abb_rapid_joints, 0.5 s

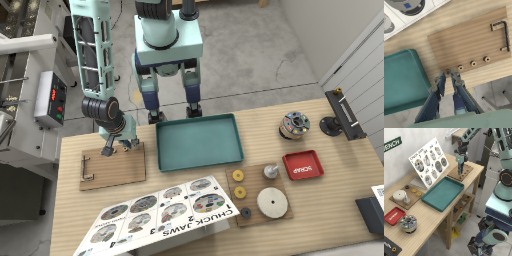R joints 20 31 -2 113 1 37 -18, 446 -165 79, 0 0 -100, -7 -100 0, 17. Torso joints 414. Base. Camera 742 29 809, -41 5 -91, 16 99 -2
MoveAbsJ [19.7,30.8,-2.2,112.9,1.4,36.5,-18.5], vmax, fine, tool0;
g_MoveTo 17.4;
Set_torso [414.0];
Set_base [0.0,0.0,0.0];

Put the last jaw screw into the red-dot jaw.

MoveAbsJ [19.6,31.7,-2.2,113.2,1.2,35.0,-18.4], vmax, fine, tool0;
Set_base [0.1,0.1,0.0];
